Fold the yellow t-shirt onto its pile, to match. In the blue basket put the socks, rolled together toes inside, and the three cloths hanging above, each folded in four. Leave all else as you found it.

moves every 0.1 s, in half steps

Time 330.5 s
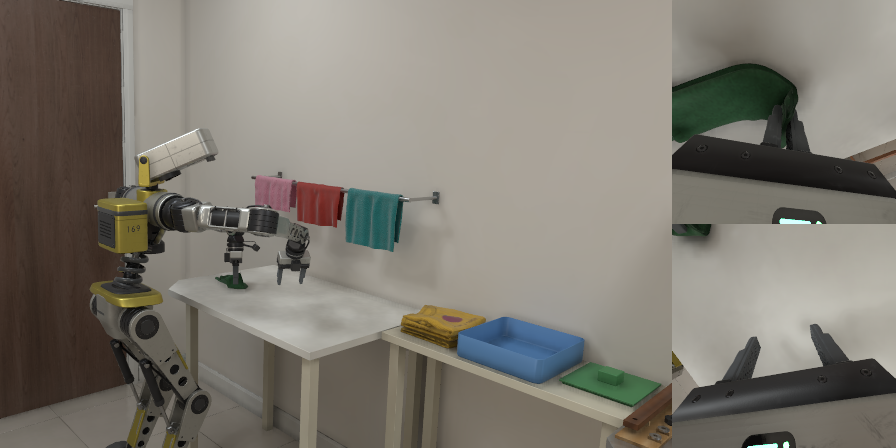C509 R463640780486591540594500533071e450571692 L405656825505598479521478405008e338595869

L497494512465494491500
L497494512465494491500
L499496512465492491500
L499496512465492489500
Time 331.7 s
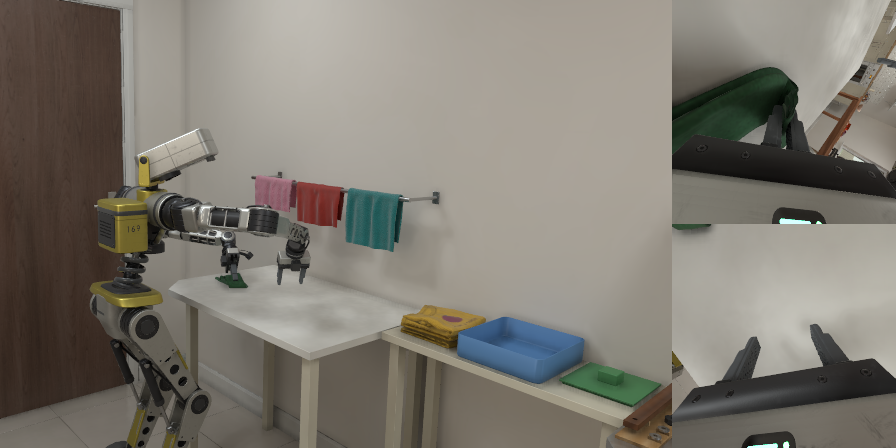C509 R463640780486591540594500533071e450571692 L404655832528563427522422441007e317609870

hold
hold
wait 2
L499500508
L501498514500502500512
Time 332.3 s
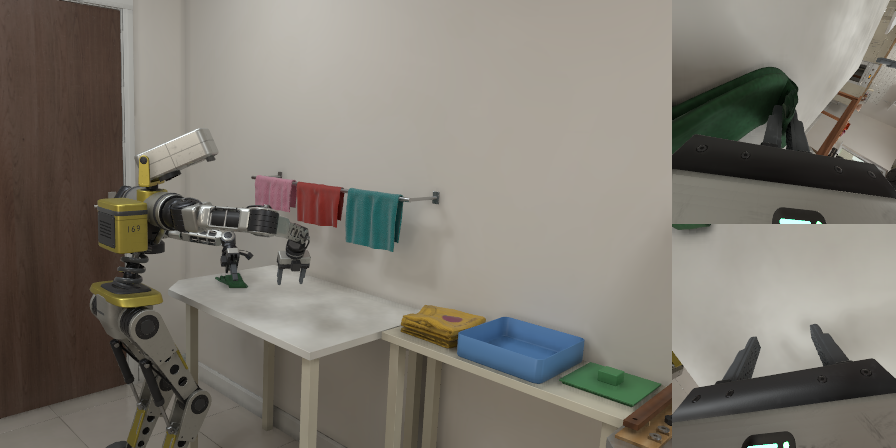C509 R463640780486591540594500533071e450571692 L404655832528563427522422441007e317609870

L501494510
L502488502500500500512
L500484502
L498482506e497484508
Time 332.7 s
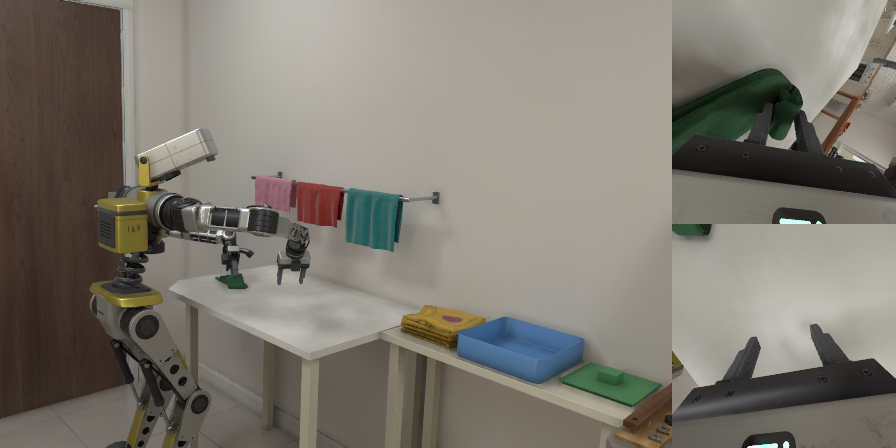C509 R463640780486591540594500533071e450571692 L404653833527563427522422441031e317608870

L495482514
L492484523
L490484529
L490482529500500500503
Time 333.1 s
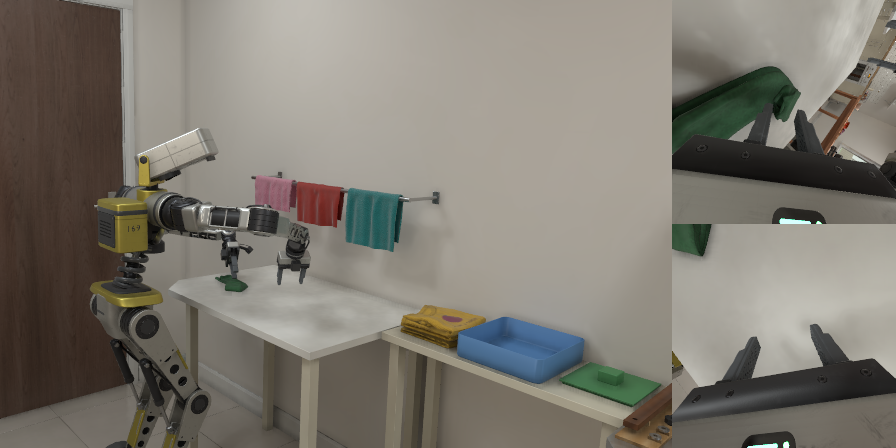C509 R463640780486591540594500533071e450571692 L402649838527563427522422441031e316606872

L488480529
L490480527
L495486516
hold
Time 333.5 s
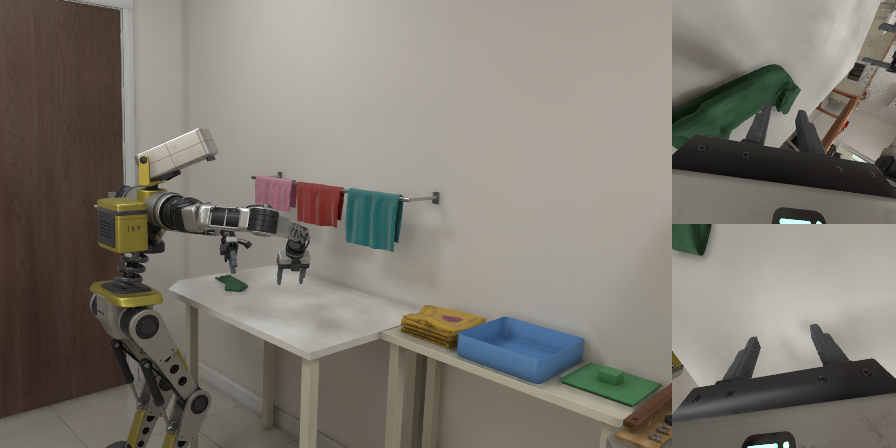C509 R463640780486591540594500533071e450571692 L400646843527563427522422441034e314603873

hold
hold
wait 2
L495488490501498492500
L488476477503496484500
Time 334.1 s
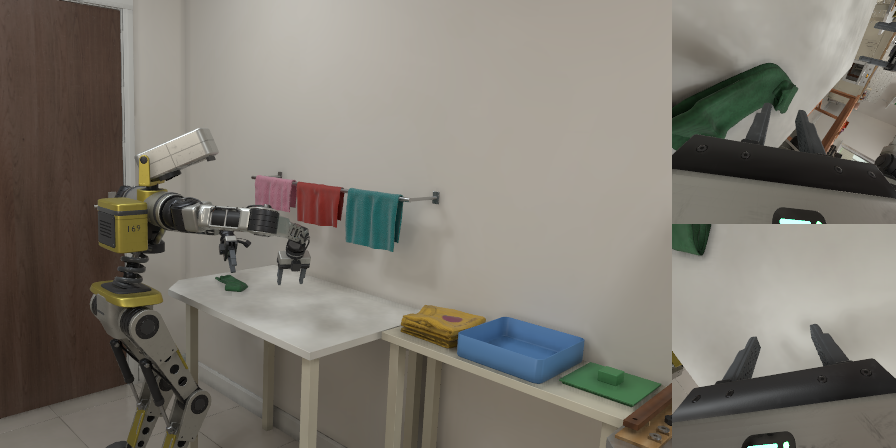C509 R463640780486591540594500533071e450571692 L400644841530562428520422441034e313603873

L482466467506492474500
L481460458506490468503
L479458454507490466500
L479462456507490464500
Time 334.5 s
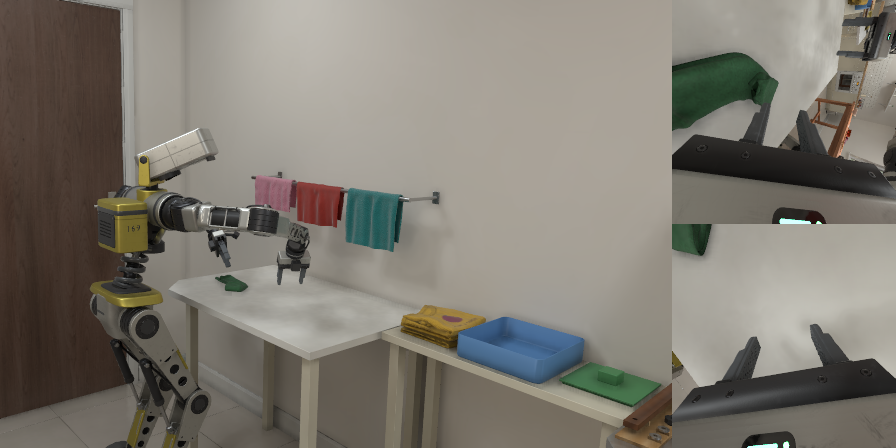C509 R463640780486591540594500533071e450571692 L396636832549557434506422437037e299603873

L479470456507490464500
L479476458507490464500
L479484458507492464500
L481488460508492467500e451494488
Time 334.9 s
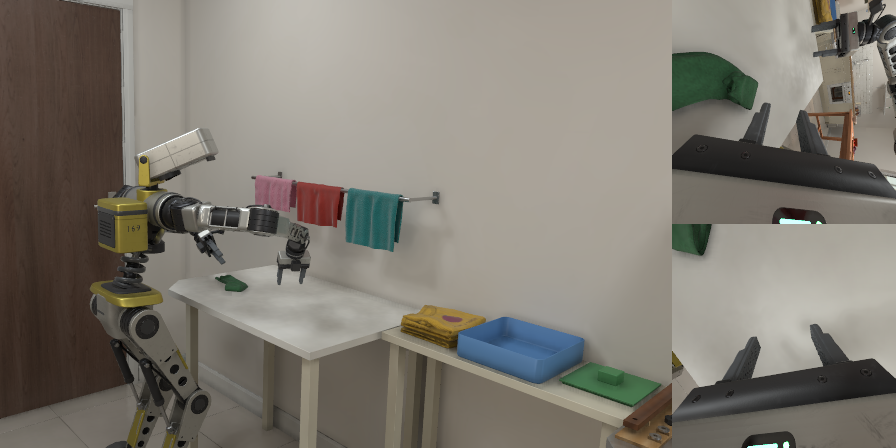C509 R463640780486591540594500533071e450571692 L391631823567545441491427433037e285602871

L481490462508490467500e457494487
L481490462507490464500e461500483
L481490462507490464500
L483490463507490464503
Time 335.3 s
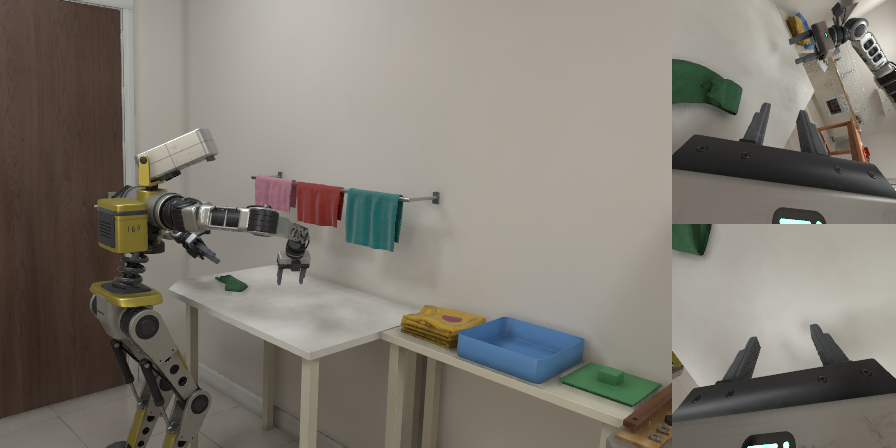C509 R463640780486591540594500533071e450571692 L387629815581530449478435427038e276602868

L483490465507490466500
L480492466507490466500e483504487
L482492469506492468500e494498498
L486492473506492470500e500504498
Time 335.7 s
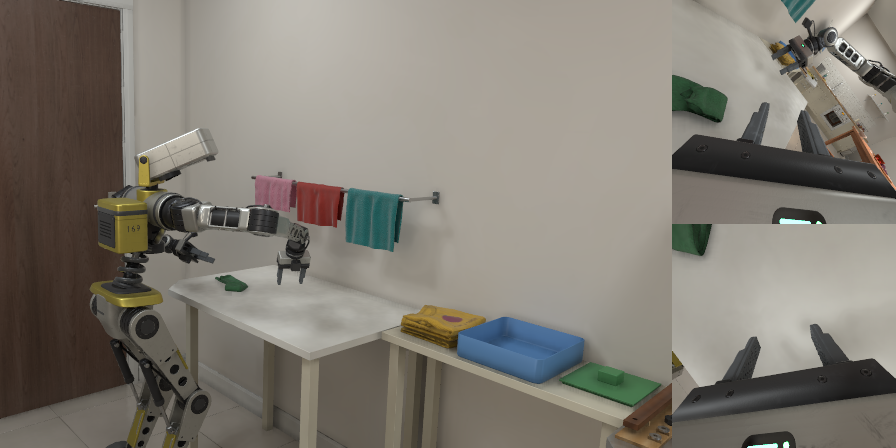C509 R463640780486591540594500533071e450571692 L383627809589511456468445422040e272603865

L490494479506494476500
L491496483503496484500
L495498490501498492500
hold
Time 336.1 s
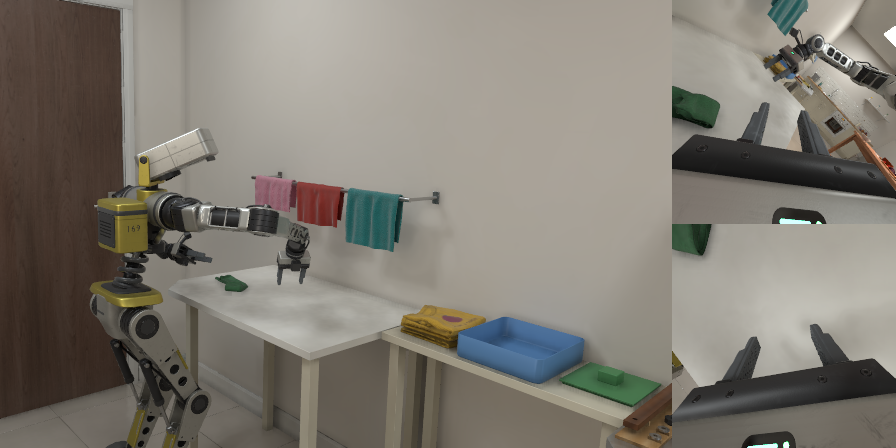C509 R463640780486591540594500533071e450571692 L382626806591503459465451420040e272605864

hold
L500500500500500500500
hold
L500500500502500498500
L500500500504500496500
L500498498508502495500
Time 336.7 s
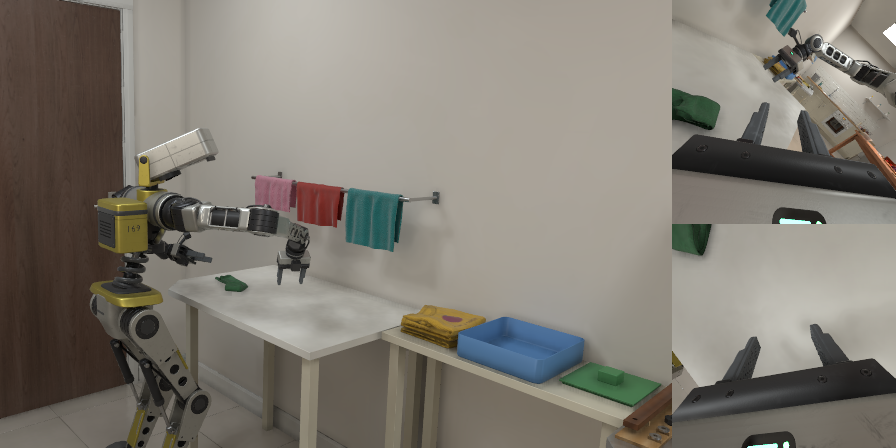C509 R463640780486591540594500533071e450571692 L382626805591502459464453419040e272605864

L500496496515502491500
L500496494521502490500
L499494492525504486500
L499492492529504482500
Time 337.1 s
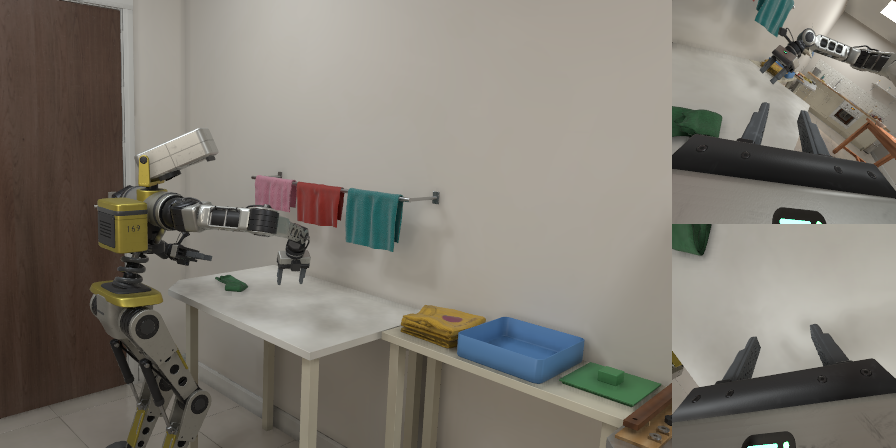C509 R463640780486591540594500533071e450571692 L381625804590501457459470414040e272605864

L499494492534504478500e498508496
L499494490540506475500e498510494
L497494488544506473500
L497492488548504469500
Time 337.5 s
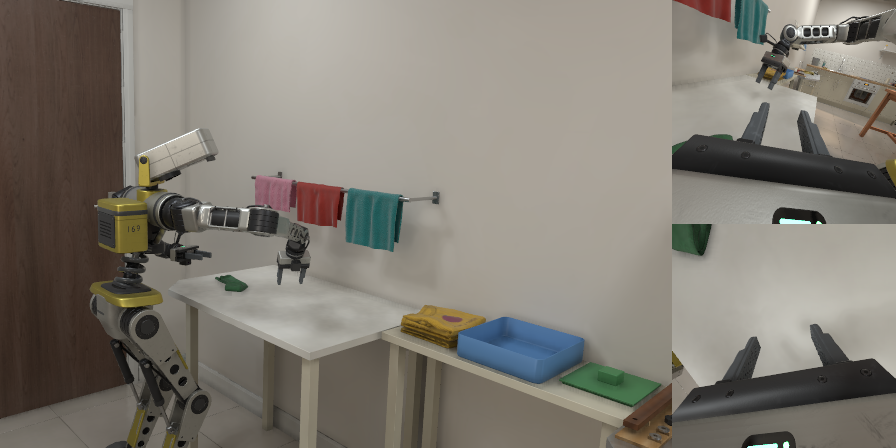C509 R463640780486591540594500533071e450571692 L381624802588498453453506412040e272607863

L497492486553504466500
L497494486557504464500
L497496488561504462500e497510492
L497498488565504459500e495512490
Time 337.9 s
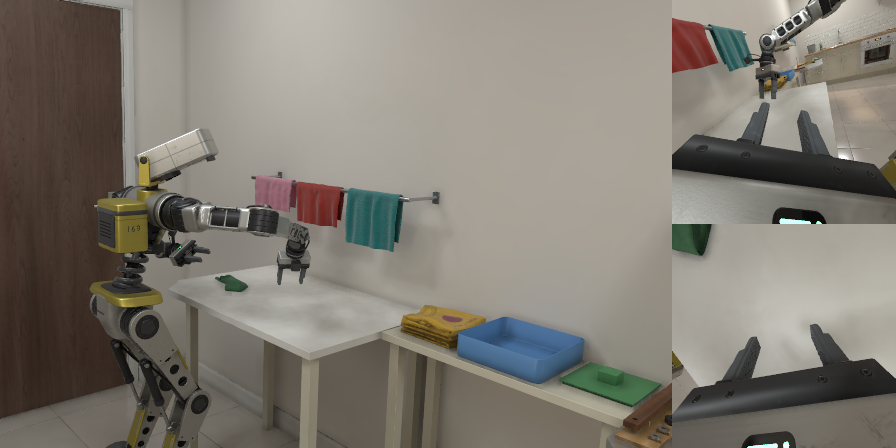C509 R463640780486591540594500533071e450571692 L380622799586495449459554427040e272609862

L497500488567502457500
L497500488572502455500
L499502488576502453500
L499504490578500452500
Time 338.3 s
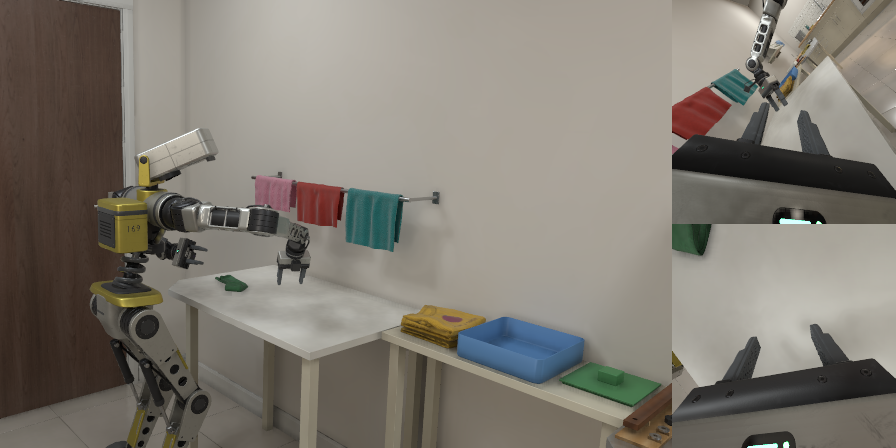C509 R463640780486591540594500533071e450571692 L380623797584496445480591463040e272611860

L500506494580498450500
L500506496582498448500e493516483
L502508498584498448500
L504510500586496448500
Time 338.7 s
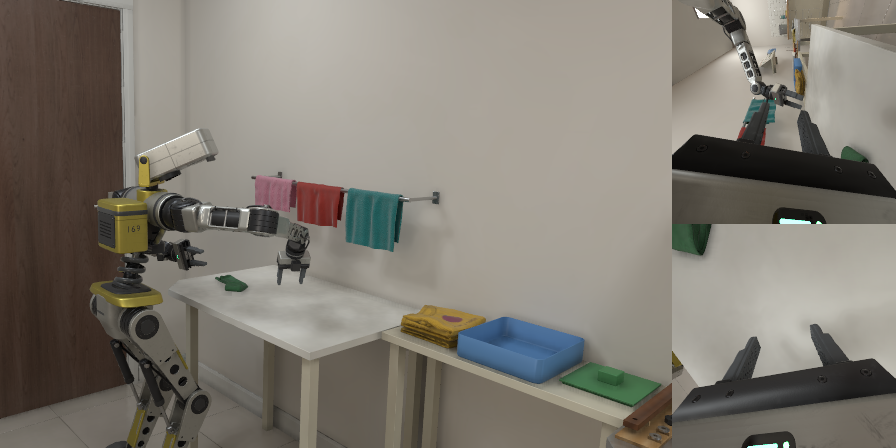C509 R463640780486591540594500533071e450571692 L380624796583498445522593530040e270614857

L506510502588496446500
L506510504590496447500
L507512509592496447500e491512483
L507510513592494449500e490514479
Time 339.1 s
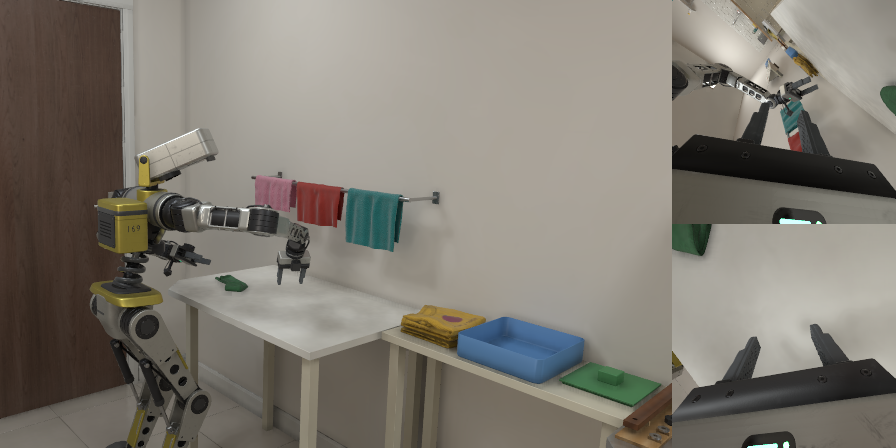C509 R463640780486591540594500533071e450571692 L382627797585502447548540578040e269616854

L509510515592494451500
L511510517594494451500
L510508521594492451500
L508508521592492453500e488514477
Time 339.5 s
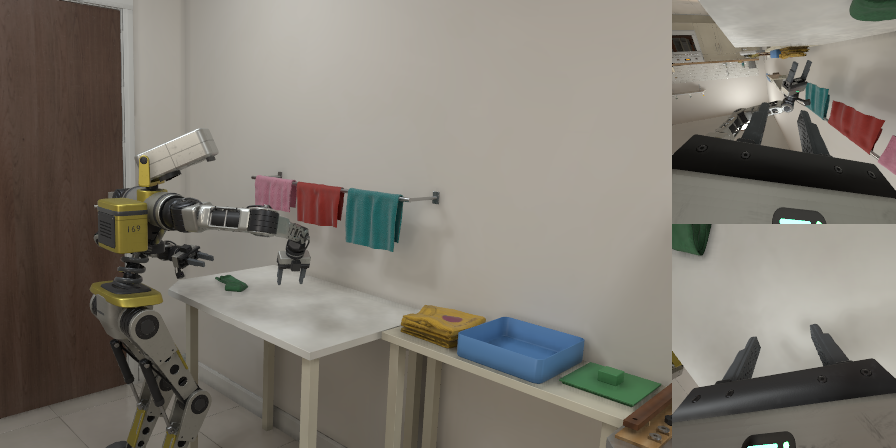C509 R463640780486591540594500533071e450571692 L384628801589504455544463582040e268619851

L508506523591492457500e490512479
L508504525591492459500e491508481
L508502525591492461500e491506483
L506502525589492462500e493508483
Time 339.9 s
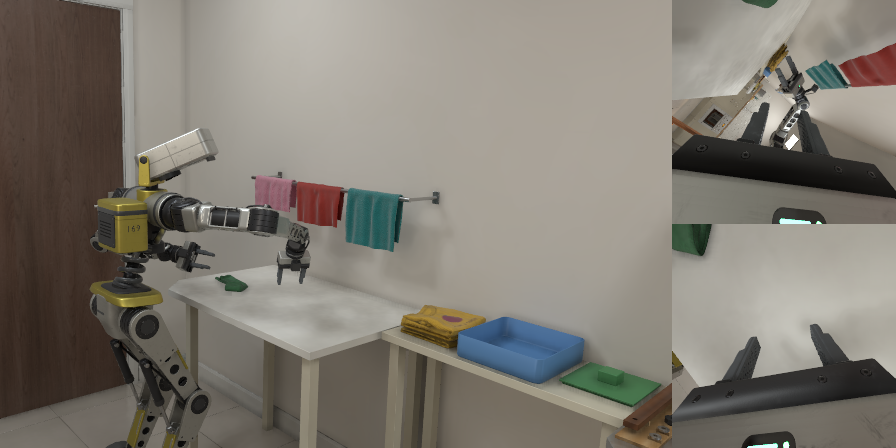C509 R463640780486591540594500533071e450571692 L386629806593505463520410539040e266621847

L506502525587492466500e491508485
L504502524584492470500
L504498524582492472500
L502498522580492474500
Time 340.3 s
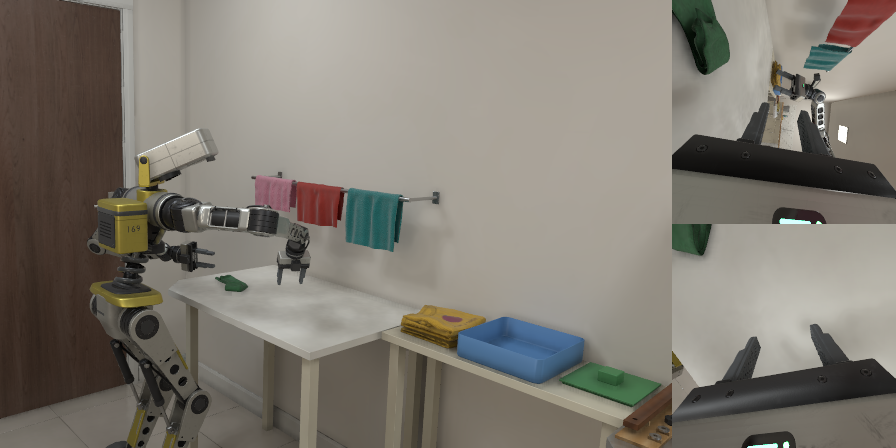C509 R463640780486591540594500533071e450571692 L387629811596504472498402478040e264622843

L502498522576492476500
L501498520572494477500
L501498518568494481500
L499498518563494483500
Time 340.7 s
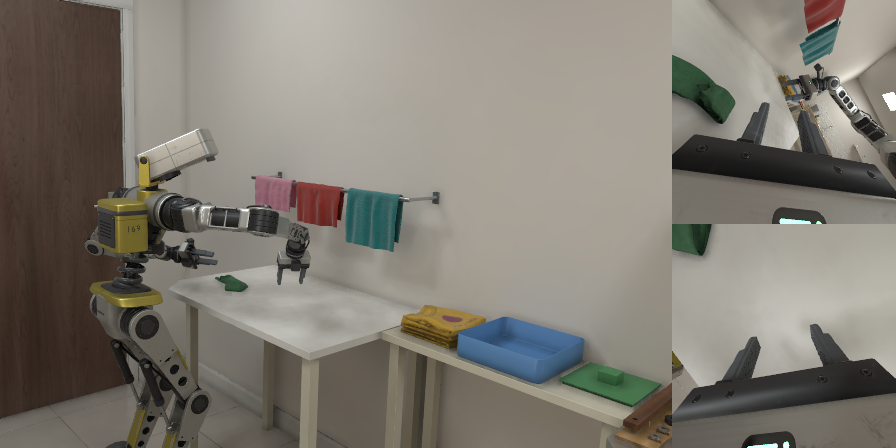C509 R463640780486591540594500533071e450571692 L387629815598502478486428432040e262623841

L499498516559494484500
L499500514553494488500
L499498512549494490500
L499498510543496491500
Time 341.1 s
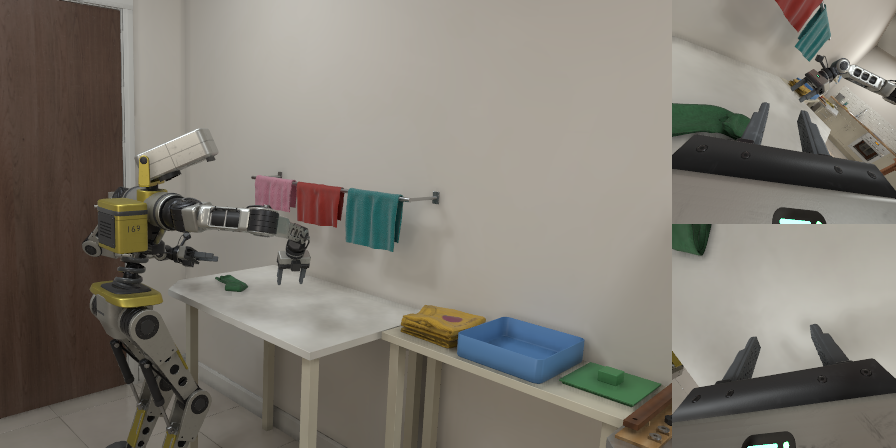C509 R463640780486591540594500533071e450571692 L386628818598501483484462409040e261624838

L499498508537496491500
L499500508533496492500
L498500506527498494500
L498500504520498497500
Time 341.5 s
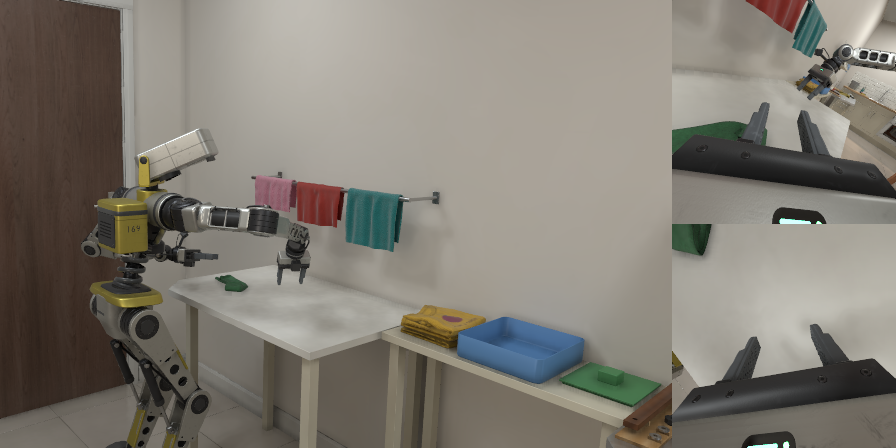C509 R463640780486591540594500533071e450571692 L386628820599500485485484403040e260624837

L500500504514498497500
L500498502508498499500
hold
hold
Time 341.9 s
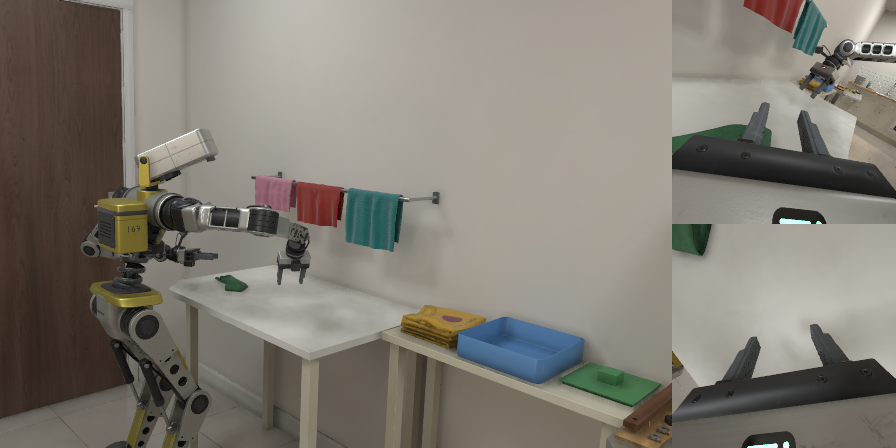C509 R463640780486591540594500533071e450571692 L386628820599500486486489402040e260624836

hold
R487500513498492496500
R472500528497484492495
R457502541495476490500
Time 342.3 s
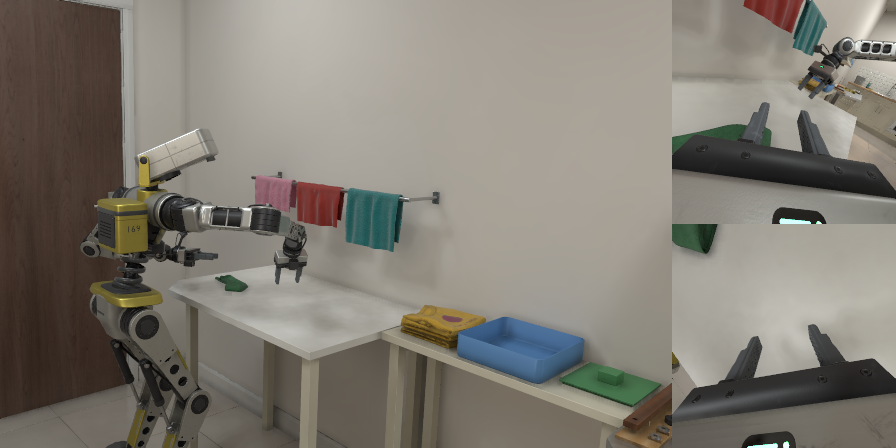C509 R459640784486592537591497541066e451570694 L386628820599500486486489402040e260624836

R446502548493470487497
R444502552493468485500
R444504552493468485497e521482572
R444504550493468485500e516480575
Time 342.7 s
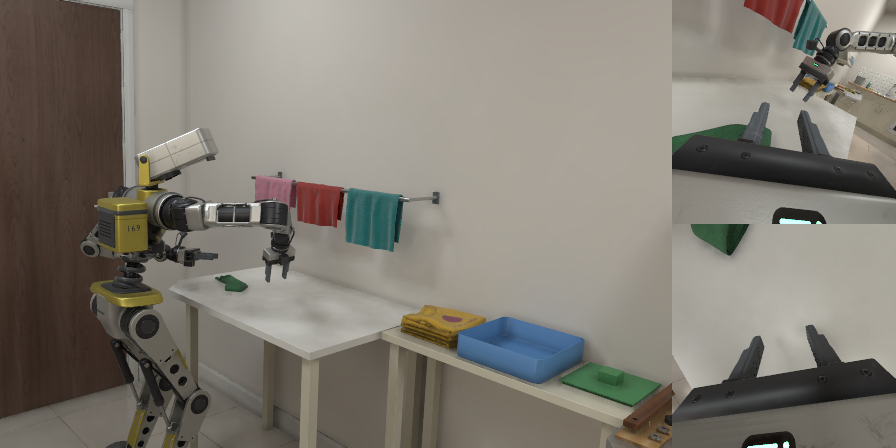C509 R447641795488595529579491561060e455568708 L386628820599500486486489402040e260624836

R444504550493468485497e512482579
R446506548493468485500e508486579
R446504546493468485497e504488579
R447506544493466485500e498488584
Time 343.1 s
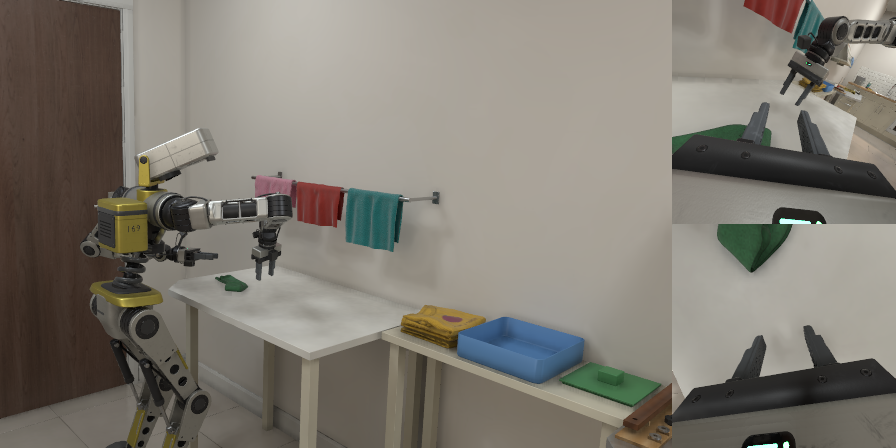C509 R435642805493597522560487579054e457564725 L386628820599500486486489402040e260624836

R447508542493466487496
R447506542493468487500
R445508540493468485497
R443508540493468485500
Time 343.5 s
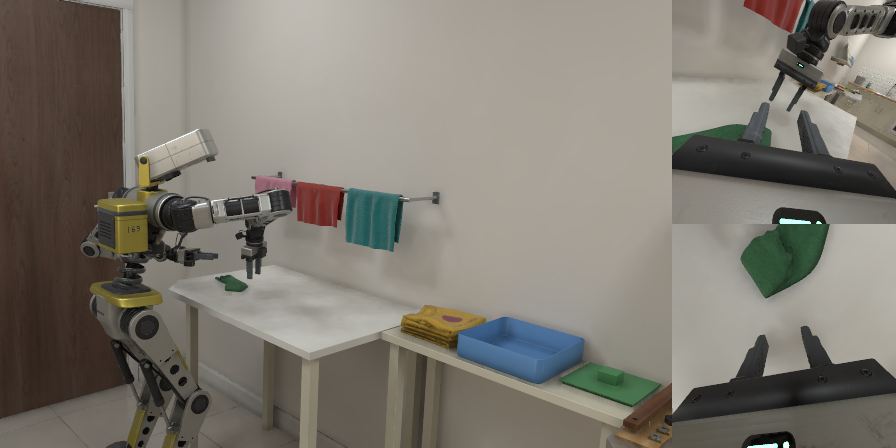C509 R423644813498599515538487592047e455563743 L386628820599500486486489402040e260624836

R439510536495468490497
R424518524494468494500e470498576
R415526512492468495500e466504576
R436534503494474496500
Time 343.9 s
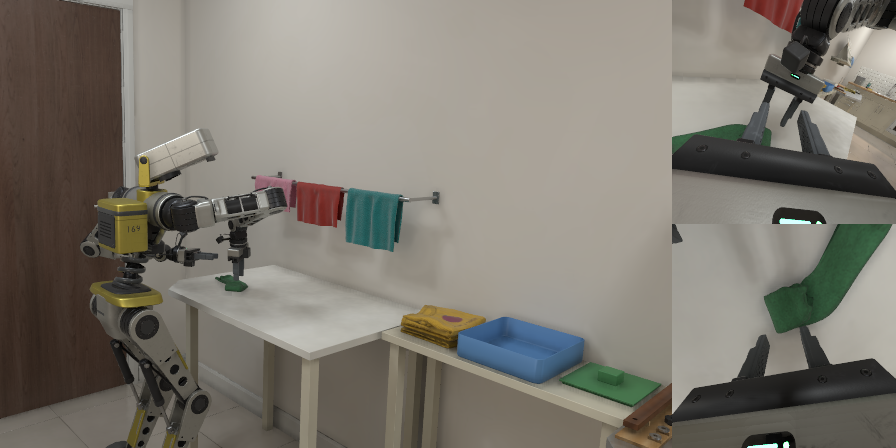C509 R407648818501600510515490598044e448563760 L386628820599500486486489402040e260624836

R466540499496484498500
R488544499498492500500
R498542500
R500526500
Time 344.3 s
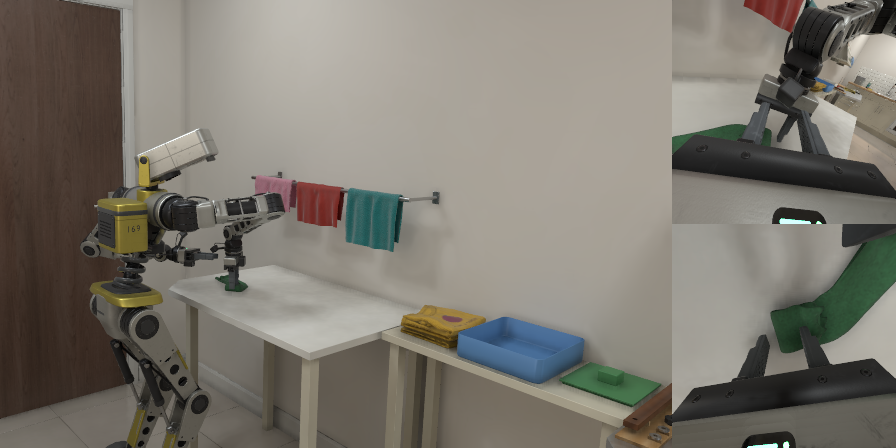C509 R405657818501600508509491599044e446568765 L386628820599500486486489402040e260624836

R500508500
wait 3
R500500500
R500502500
hold
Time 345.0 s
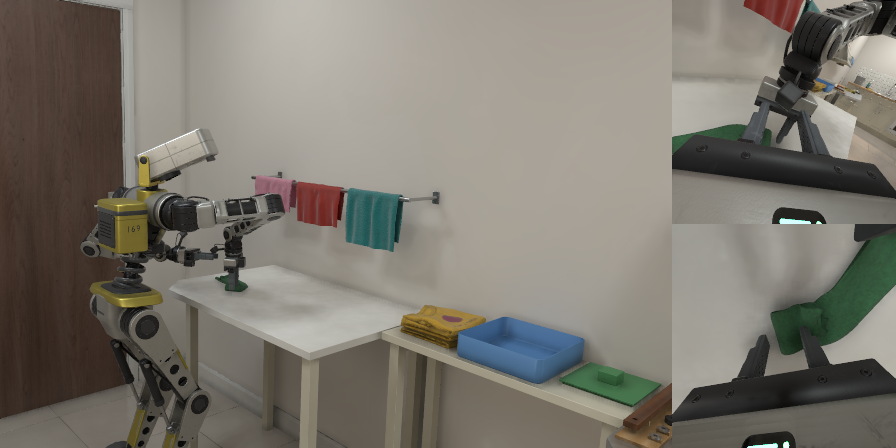C509 R405658818501600509509491599044e446569765 L386628820599500486486489402040e260624836

R500502500
R500502500
hold
R500502500
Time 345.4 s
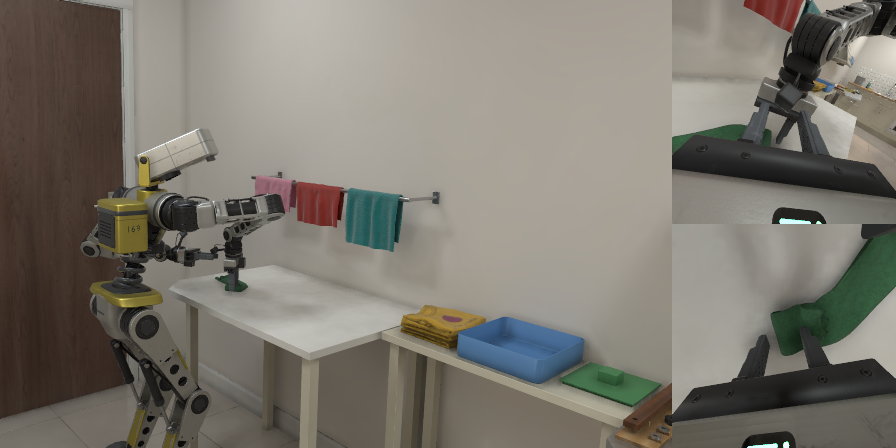C509 R405658818501600509509491599044e446569765 L386628820599500486486489402040e260624836

R500502500
R500502500
R500502500
R500502502500500500493
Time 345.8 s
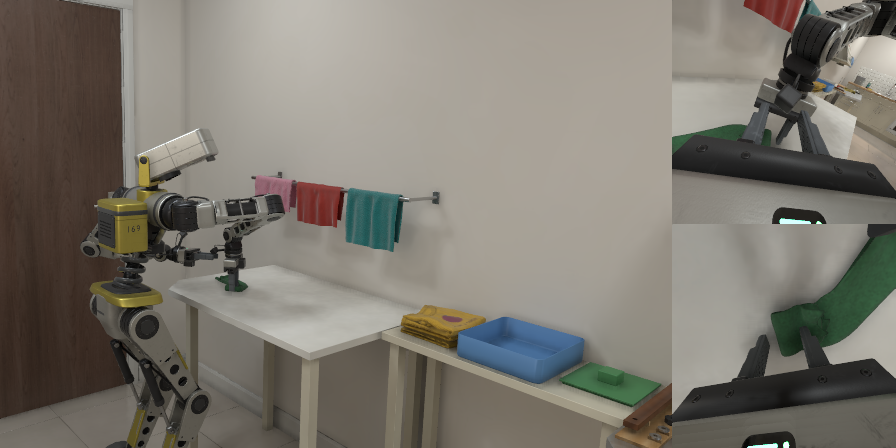C509 R405658818501600509509491599044e446570765 L386628820599500486486489402040e260624836

hold
R502500504500500500495
R502500504
R500502504500500500495
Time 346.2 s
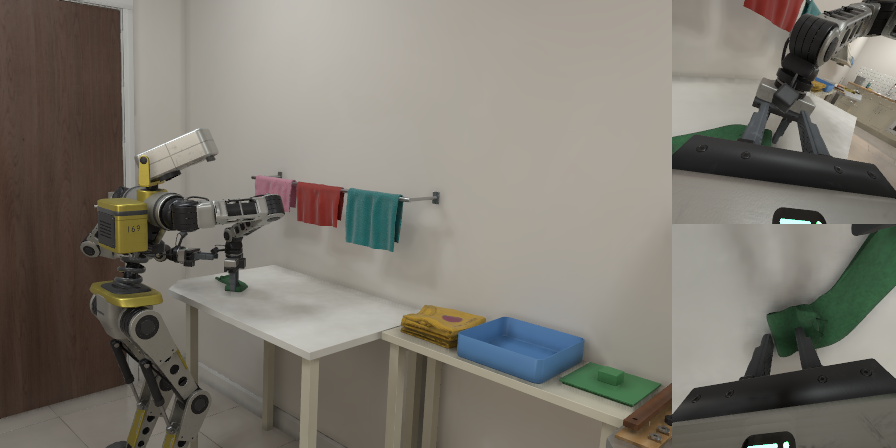C509 R405659819501600509509491599027e446570765 L386628820599500486486489402040e260624836

R500502504
R500502506500500500493
R500502506
R502502504500500500495
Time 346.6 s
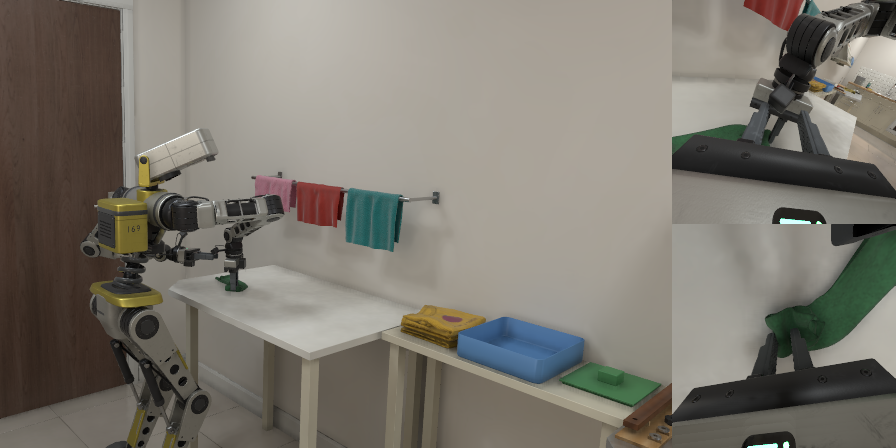C509 R405659820501600509509491599015e446570766 L386628820599500486486489402040e260624836

R502502504
R500502504500500500495
R500502506
R500502504500500500497
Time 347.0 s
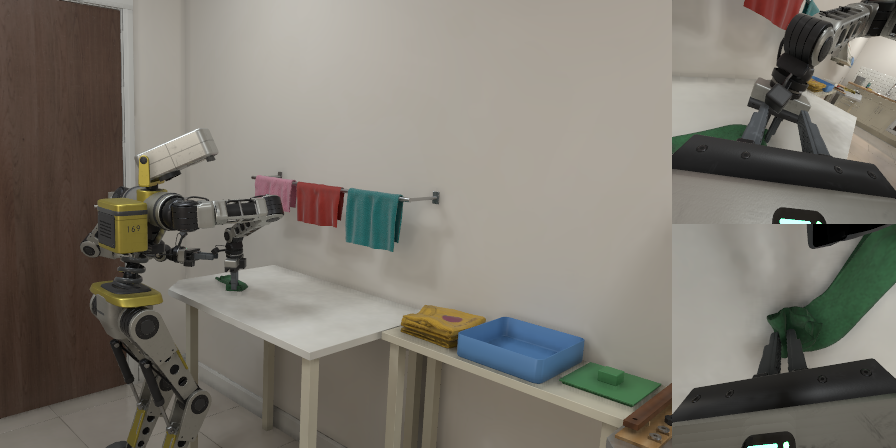C509 R405659821501600509509491599007e445571767 L386628820599500486486489402040e260624836

R500502504
R502504506
hold
R500502504
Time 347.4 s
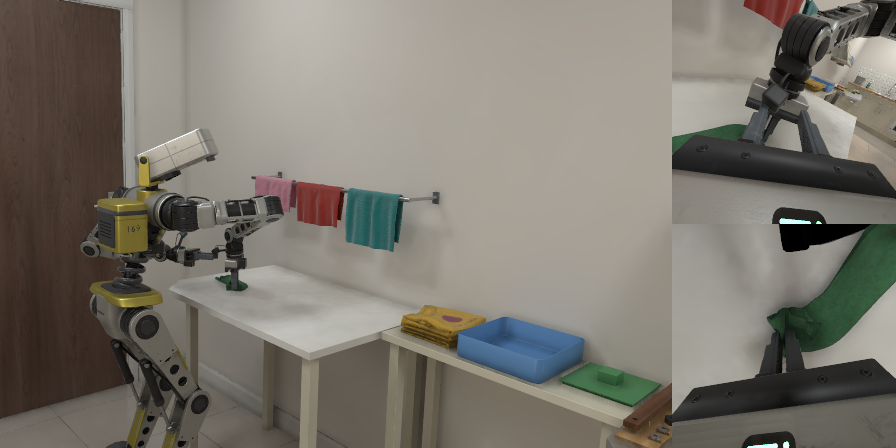C509 R405659822501600509509491599007e445571767 L386628820599500486486489402040e260624836

R500502504
R500504502
hold
hold
R500488502498500500500
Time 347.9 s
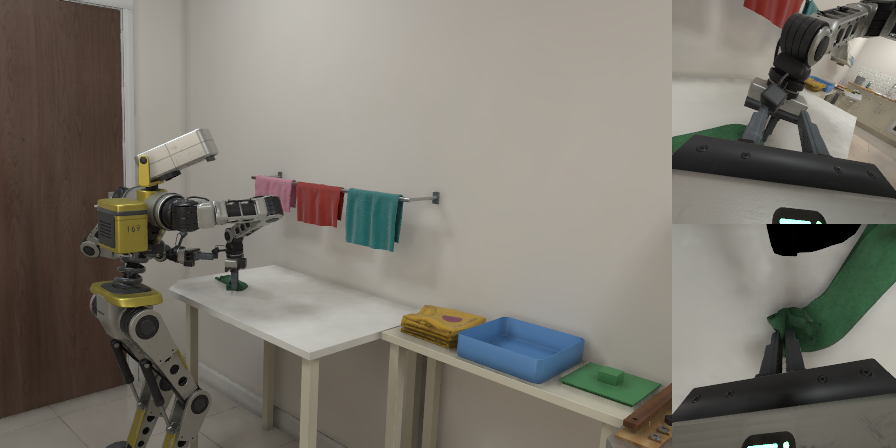C509 R405659822501600509509491599007e445571767 L386628820599500486486489402040e260624836

R500472502496500502500
R500456504496500502500
R500444504494500500500
R498438504494500500500
